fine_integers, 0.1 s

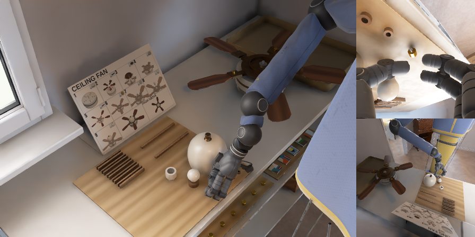R 474 181 845, 13 47 -87, -80 57 18, 18, tips 0 -21 158, 15 19 160, -15 19 160. Base. Camera -250 747 1996, 64 -39 -66, -55 -84 -3
47417,18066,84522,-12102,24754,5300,1766,0,-2102,15843,1517,1919,16044,-1517,1909,15979,0,0,0

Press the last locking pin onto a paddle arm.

47588,18364,84339,-12765,26443,3136,1776,0,-2085,15840,1517,1931,16038,-1517,1897,15922,2,-3,2
